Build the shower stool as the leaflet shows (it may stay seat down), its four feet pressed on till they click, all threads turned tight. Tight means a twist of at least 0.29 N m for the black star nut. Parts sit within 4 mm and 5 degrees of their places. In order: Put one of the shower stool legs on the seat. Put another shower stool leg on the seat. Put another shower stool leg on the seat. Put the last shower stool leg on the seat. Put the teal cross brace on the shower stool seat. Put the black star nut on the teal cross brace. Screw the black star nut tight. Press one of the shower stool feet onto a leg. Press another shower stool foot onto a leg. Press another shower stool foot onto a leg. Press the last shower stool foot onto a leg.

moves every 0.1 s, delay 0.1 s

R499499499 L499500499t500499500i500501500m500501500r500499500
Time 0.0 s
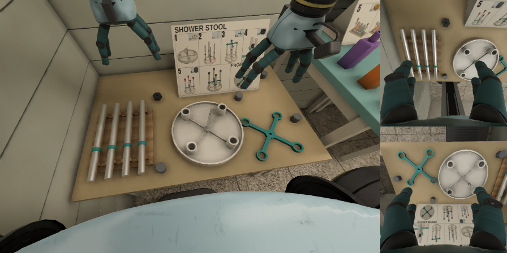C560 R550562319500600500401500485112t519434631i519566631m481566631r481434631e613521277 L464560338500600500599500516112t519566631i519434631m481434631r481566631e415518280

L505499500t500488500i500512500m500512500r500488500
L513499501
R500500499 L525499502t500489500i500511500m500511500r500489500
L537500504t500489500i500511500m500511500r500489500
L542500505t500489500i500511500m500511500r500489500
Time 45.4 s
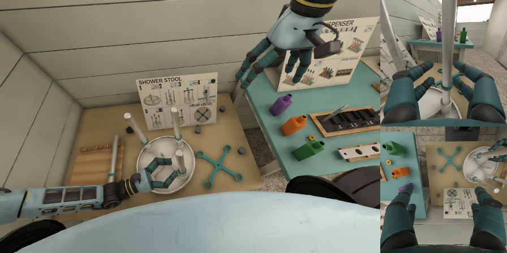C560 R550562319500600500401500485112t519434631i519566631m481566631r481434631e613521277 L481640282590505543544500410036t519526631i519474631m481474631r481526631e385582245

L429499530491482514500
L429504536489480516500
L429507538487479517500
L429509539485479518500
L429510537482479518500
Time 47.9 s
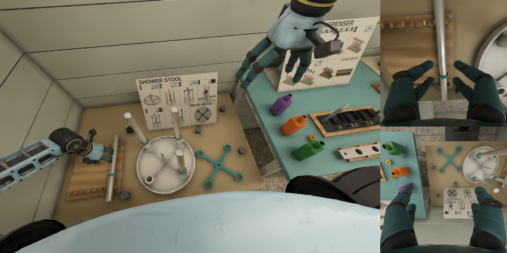C560 R550561319500600500401500485112t519434631i519566631m481566631r481434631e613521277 L404663298500600502599499513036t519526631i519474631m481474631r481526631e379573233

L500515497
hold
hold
hold
L500511500
L500522500
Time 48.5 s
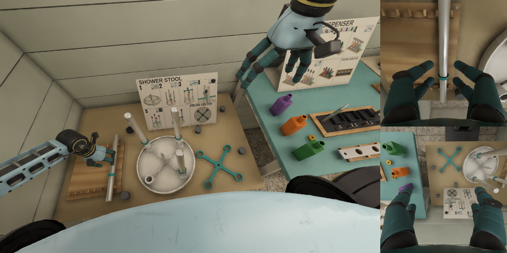C560 R550561319500600500401500485112t519434631i519566631m481566631r481434631e613521277 L404667297500600500599500515036t519526631i519474631m481474631r481526631e380575234

L501531500
L501533499501501500500
L501530499
L500525499
L500515499
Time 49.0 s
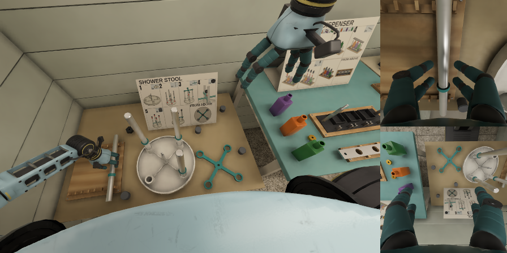C560 R550561319500600500401500485112t519434631i519566631m481566631r481434631e613521277 L404680297500600500599500515036t519526631i519474631m481474631r481526631e384583237

L500507499
hold
hold
hold
Lt500496500i500505500m500505500r500495500
hold
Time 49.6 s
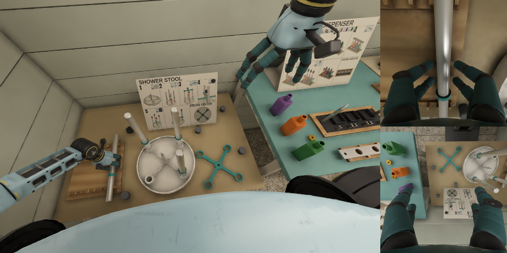C560 R550561319500600500401500485112t519434631i519566631m481566631r481434631e613521277 L404683297500600500599500514036t519526631i519474631m481474631r481526631e384584238

Lt500496500i500505500m500505500r500495500
Lt500496500i500505500m500505500r500495500
Lt500496500i500505500m500505500r500495500
Lt500496500i500505500m500505500r500495500
Lt500496500i500501500m500499500r500499500
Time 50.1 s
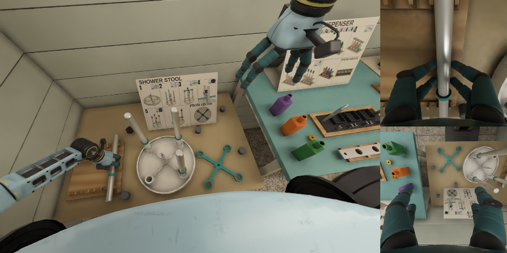C560 R550561319500600500401500485112t519434631i519566631m481566631r481434631e613521277 L404683297500600500599500514023t519520631i519481631m481481631r481520632e384584237

Lt500497499i500506498m500505498r500494498
Lt500492497i500515494m500515494r500484494
Lt500487494i500524489m500524489r500476489
L500494499t500486494i500525489m500525489r500475489
L501483499m500524490r500476489
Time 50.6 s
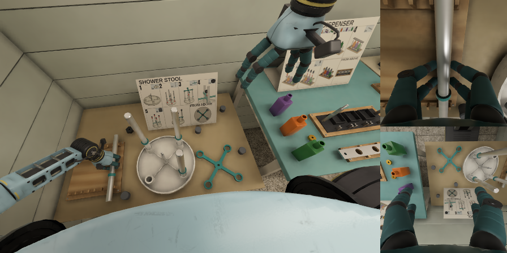C560 R550561319500600500401500485112t519434631i519566631m481566631r481434631e613521277 L404683297500600500599500514019t519518630i519482631m481482630r481518631e384584237

L500467500503502501500
L500451502508507501500m500523490
L499442503514514501500
L500440505522521500500
L501444505527526498500
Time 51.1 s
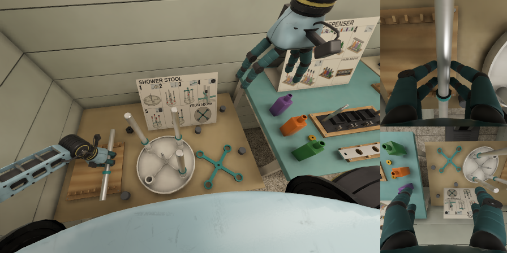C560 R550561319500600500401500485112t519434631i519566631m481566631r481434631e613521277 L403666299499599512600500504019t519518630i519483631m481483631r481518631e378570230

L504450503529528496500
L509457499530527494500
L515465494530526492500
L522473487529525489500
L530480481529523487500
